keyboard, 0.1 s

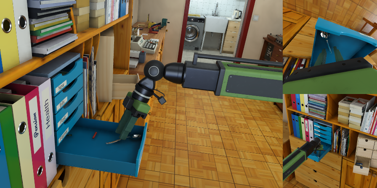R -33 497 785, -38 91 -17, 41 0 -91, 30. Camera 1461, 3 39 92, 100 -8 0

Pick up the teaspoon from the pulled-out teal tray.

> f2
